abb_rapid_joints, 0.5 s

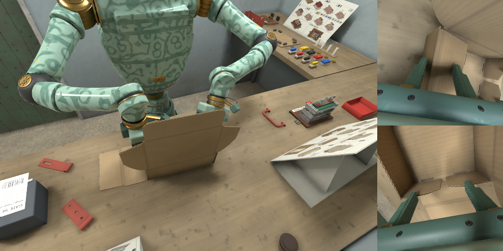R joints 68 35 -66 100 111 -123 17, 476 -171 84, -2 0 -100, 99 -11 -2, 88. L joints 75 36 -88 108 66 -64 96, 520 58 77, 43 -40 -81, -10 -91 40, 48. Torso joints 323. Base. Camera 880 -206 624, -59 31 -74, 40 91 6
T_ROB_R: MoveAbsJ [67.6,35.5,-66.2,100.4,110.9,-123.4,17.2], vmax, fine, tool0;
T_ROB_R: g_MoveTo 87.9;
T_ROB_L: MoveAbsJ [75.1,36.4,-87.8,107.7,65.9,-63.6,96.2], vmax, fine, tool0;
T_ROB_L: g_MoveTo 47.8;
Set_torso [322.6];
Set_base [0.0,0.0,0.0];

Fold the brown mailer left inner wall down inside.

T_ROB_R: MoveAbsJ [66.8,35.1,-66.1,99.3,109.9,-123.0,16.2], vmax, fine, tool0;
T_ROB_R: g_MoveTo 88.5;
T_ROB_L: MoveAbsJ [75.8,30.7,-91.8,107.5,59.9,-78.0,105.3], vmax, fine, tool0;
T_ROB_L: g_MoveTo 39.3;
